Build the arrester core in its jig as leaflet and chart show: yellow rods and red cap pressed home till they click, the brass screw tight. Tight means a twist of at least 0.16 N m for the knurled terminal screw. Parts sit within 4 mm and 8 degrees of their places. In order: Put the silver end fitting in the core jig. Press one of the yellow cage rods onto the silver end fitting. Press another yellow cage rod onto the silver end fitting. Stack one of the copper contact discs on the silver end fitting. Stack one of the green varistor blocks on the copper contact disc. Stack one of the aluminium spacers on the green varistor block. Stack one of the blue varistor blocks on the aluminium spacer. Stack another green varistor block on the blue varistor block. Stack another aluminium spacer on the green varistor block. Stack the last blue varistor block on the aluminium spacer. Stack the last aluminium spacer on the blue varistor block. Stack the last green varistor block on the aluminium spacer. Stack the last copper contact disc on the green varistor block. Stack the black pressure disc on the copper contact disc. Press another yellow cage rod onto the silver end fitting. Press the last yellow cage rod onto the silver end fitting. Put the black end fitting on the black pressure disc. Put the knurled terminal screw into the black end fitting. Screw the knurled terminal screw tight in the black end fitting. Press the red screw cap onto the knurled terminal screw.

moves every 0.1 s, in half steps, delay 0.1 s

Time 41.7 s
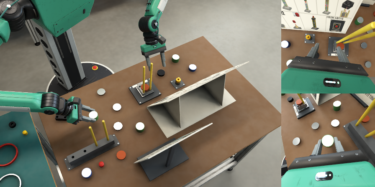C556 R450754393570571511515500401041e321689381 L524736450520586454408501461062e541654556

R601490581500522500500 L559446513518510510505
R601490578500522500500 L539464510513506507500
R599490582499526499500e634576503 L518482508
R594492582499532499500e644576516 L504492504503502500497
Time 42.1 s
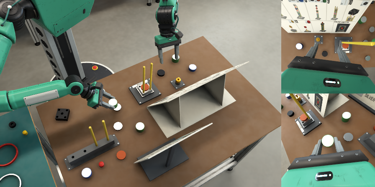C556 R472753409570571500499500400041e344703377 L536725452512592464406499466067e539646561

R586492589500546500500e659584534
R578492591500558500500e674588556
R564490591500570500500e680584580 L499498501
R548492589499578501500e690546588
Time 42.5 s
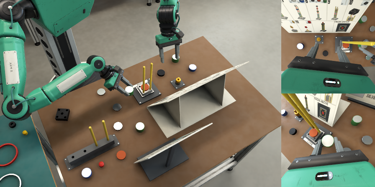C556 R490751427566571475465500406041e376719383 L536725452512593464406500467064e539646561

R536492585499580501500e687502588
R530492576497572500500e669474586
R522496559499558501500e629470573
R517498539499542501500e588472555
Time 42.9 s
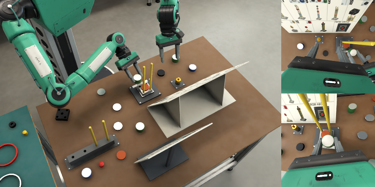C556 R499750444545570445422501438041e413723401 L536725452512593464406500467064e539646560

R512502510500526500500e546478528
R512504492500512500500e520480506
R510506482e506480492
R509502480e503478489
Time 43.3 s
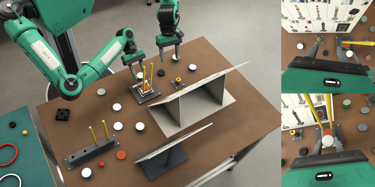C556 R502751445534571438413500451041e425718408 L536725452512593464406500467064e539646560

R503500489e500486492
Re500494497
R497498500
hold
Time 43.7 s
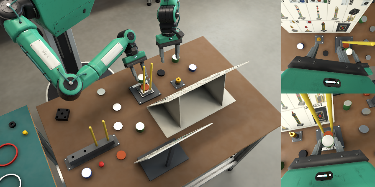C556 R503752443535571438413500451041e426715406 L536725452512593464406500467064e539646561

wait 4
R496498498 L496498498
L494498497
hold
hold
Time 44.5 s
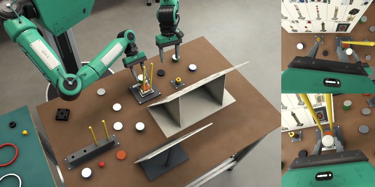C556 R503752443535571438413500451041e425715406 L536725452512593464406500467064e539646560

R497496500
hold
R502498490500502500500e502492496
R508500482e505478490
R512502475e506466486
